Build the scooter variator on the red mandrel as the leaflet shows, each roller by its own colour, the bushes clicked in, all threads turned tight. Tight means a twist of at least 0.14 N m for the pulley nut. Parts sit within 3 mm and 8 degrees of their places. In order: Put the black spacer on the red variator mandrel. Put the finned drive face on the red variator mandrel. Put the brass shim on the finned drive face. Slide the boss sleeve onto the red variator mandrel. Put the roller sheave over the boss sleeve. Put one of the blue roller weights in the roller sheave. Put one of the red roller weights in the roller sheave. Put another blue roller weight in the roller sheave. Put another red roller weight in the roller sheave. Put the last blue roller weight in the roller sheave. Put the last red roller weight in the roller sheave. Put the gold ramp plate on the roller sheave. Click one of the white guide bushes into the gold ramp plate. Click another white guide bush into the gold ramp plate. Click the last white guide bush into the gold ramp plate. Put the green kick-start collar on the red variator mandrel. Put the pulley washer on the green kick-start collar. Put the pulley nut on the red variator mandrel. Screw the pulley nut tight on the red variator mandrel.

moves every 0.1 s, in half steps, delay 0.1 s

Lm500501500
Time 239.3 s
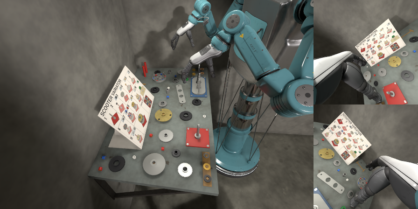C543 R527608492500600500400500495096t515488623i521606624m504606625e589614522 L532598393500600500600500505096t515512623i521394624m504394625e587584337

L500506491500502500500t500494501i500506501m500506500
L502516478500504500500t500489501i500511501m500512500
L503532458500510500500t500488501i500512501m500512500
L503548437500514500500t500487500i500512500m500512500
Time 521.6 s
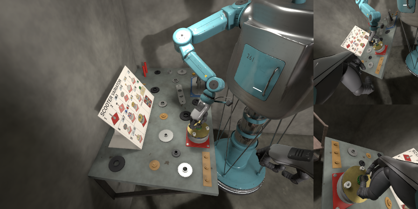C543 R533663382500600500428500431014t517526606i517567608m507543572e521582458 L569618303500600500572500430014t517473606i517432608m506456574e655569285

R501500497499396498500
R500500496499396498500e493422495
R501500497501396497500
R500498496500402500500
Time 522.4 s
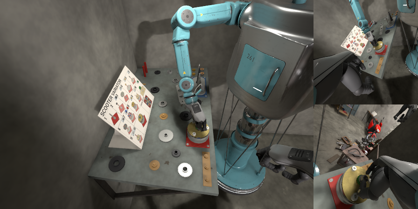C543 R533663382501600500536499407014t517526606i517568608m507544574e523558446 L569618303500600500572500430014t517473606i517432608m506456574e655569285

R499500498500470500500
R501500497500470500500
R501500497500460500500e503516489
R504500498500432500500e502540487
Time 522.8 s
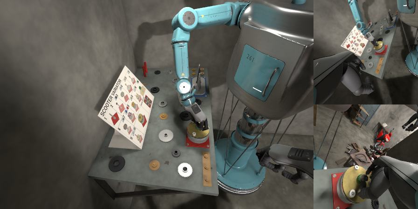C543 R534663381501600500558499419014t517526606i517568608m507544574e524561444 L569617303500600500572500430014t517473606i517432608m506456574e655569285

R502500499500408500500e506562486
R503502501500398500500e515576472
R501502502501412502500e519568467
R502500504503452501500
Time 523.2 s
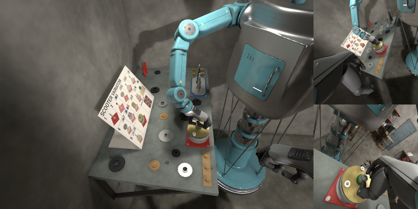C543 R534663381500600500596499472014t517526606i517568608m507544574e526574439 L569618303500600500572500430014t517473606i517432608m506456574e655569285

hold
R498500501500498500500
hold
R500500500
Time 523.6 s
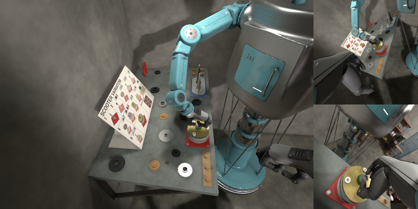C543 R534663381500600500598500479014t517526606i517568608m507544574e527576438 L569618303500600500572500430014t517473606i517432608m506456574e655569285

R500500500500504500500t500504500i500496500
R500500500500510500500t500505500i500495500
R500500500500518500500e491502521
R498500501500524500500t500501500i501495500e487506532
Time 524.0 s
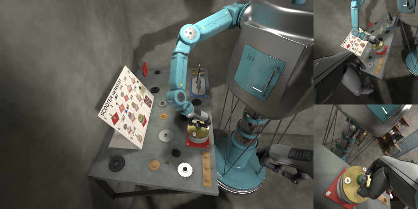C543 R534663381500600500596500472009t517530607i518563608m507544574e526576440 L569618303500600500572500430014t517473606i517432608m506456574e655569285

R500500500500534500500t500497500i501495500e484508542
R500500500500548500500t500498500i500499500e480502553
R498500501500566500500t500502499i500499499
R496500500500584500500t501506498i501496497m500500497
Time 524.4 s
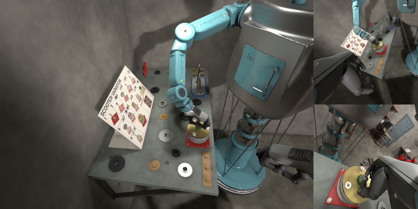C543 R534663381500600501581500441009t517528606i518561608m507544574e522575450 L569618303500600500572500430014t517473606i517432608m506456574e655569285

R496500502500596500500t501509497i501493496
R500500500500600500500t501507497m500500497
R500500500499590498500t501508497i502491496m500500497
R500498500497564499500i502491496m500500497
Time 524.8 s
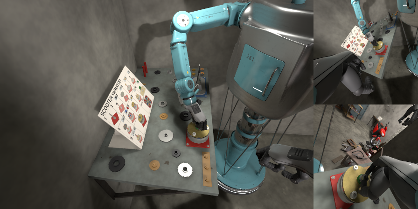C543 R533663382501600500526500403007t518530606i518561608m507544570e521561451 L569618303500600500572500430014t517473606i517432608m506456574e655569285

R500498500500542500500m500500497e510468477
R502500499500532500500t500508496m500500497
R500500500501530502500e505490488
R500500500501530502500t500507496m500500497e503498492
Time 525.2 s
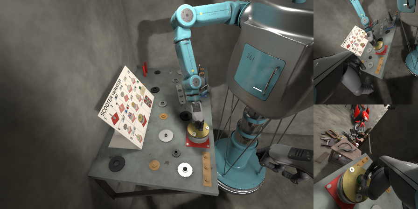C543 R533663382501600499498499400007t518531607i519561608m507544567e523557447 L569618303500600500572500430014t517473606i517432608m506456574e655569285

R500500500502534499500m500500497
R502500499500556500500t500508496e498516501
R502500499500582500500m500501498e490548519
R502500499500596500500i501491495e488586529
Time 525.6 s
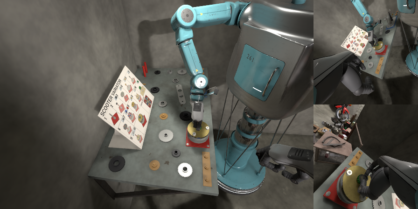C543 R533663382500600499458499409007t518531607i519561608m507544563e522561449 L569617303500600500572500430014t517473606i517432608m506456574e655569285

R502502499502600499500e496614527
R502500499502602499500e511634517
R501500502500602500500e527622491
R503502501500602500500
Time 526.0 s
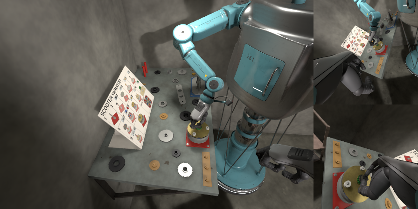C543 R533663383500600500408500460007t518531607i518561608m507545563e524585451 L569618303500600500572500430014t517473606i517432608m506456574e655569285

R502502499500602500500
R502500499500602500500e544550441
R502500499498596501500
R502500499498564501500
